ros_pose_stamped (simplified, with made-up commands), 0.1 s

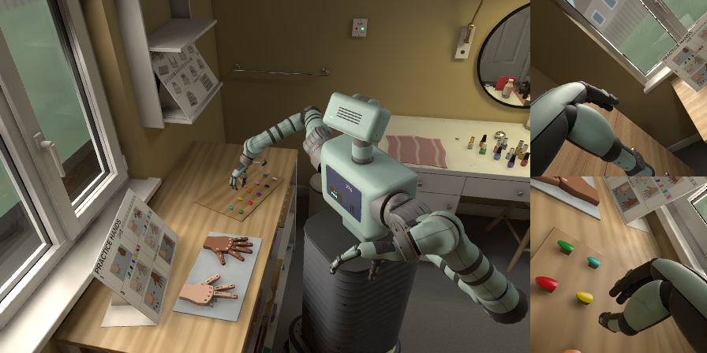R 239 -553 852, 1 1 -100, 99 13 1, 23, tips 13 22 104, 18 57 105, 4 57 105. L 355 363 1250, 38 -18 -91, -82 38 -42, 81, tips 13 10 103, 18 -89 104, 3 -90 105. Base. Camera 783 802 1930, -37 -73 -58, -88 47 -3
right_pose: {position: {x: 0.2388, y: -0.5531, z: 0.8517}, orientation: {x: 0.661, y: 0.751, z: 0.005, w: 0.000}}
right_gripper: {position: 0.0226}
right_thumb: {thumb_x: 0.0127, thumb_y: 0.0216, thumb_z: 0.1043}
right_index: {index_x: 0.0179, index_y: 0.0571, index_z: 0.1055}
right_middle: {middle_x: 0.0038, middle_y: 0.0565, middle_z: 0.1050}
left_pose: {position: {x: 0.3546, y: 0.3626, z: 1.2499}, orientation: {x: -0.525, y: 0.824, z: -0.181, w: 0.116}}
left_gripper: {position: 0.0806}
left_thumb: {thumb_x: 0.0128, thumb_y: 0.0104, thumb_z: 0.1033}
left_index: {index_x: 0.0178, index_y: -0.0891, index_z: 0.1042}
left_middle: {middle_x: 0.0034, middle_y: -0.0895, middle_z: 0.1052}
base: {forward: 0.0000, left: 0.0000, turn_left: 0.000}

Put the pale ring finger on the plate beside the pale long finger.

right_pose: {position: {x: 0.2119, y: -0.5983, z: 0.8465}, orientation: {x: 0.689, y: 0.725, z: 0.000, w: 0.000}}
right_thumb: {thumb_x: 0.0126, thumb_y: 0.0213, thumb_z: 0.1043}
right_index: {index_x: 0.0179, index_y: 0.0567, index_z: 0.1054}
right_middle: {middle_x: 0.0039, middle_y: 0.0565, middle_z: 0.1050}
left_pose: {position: {x: 0.3546, y: 0.3626, z: 1.2500}, orientation: {x: -0.525, y: 0.824, z: -0.181, w: 0.116}}
left_thumb: {thumb_x: 0.0127, thumb_y: 0.0103, thumb_z: 0.1033}
left_index: {index_x: 0.0178, index_y: -0.0891, index_z: 0.1043}
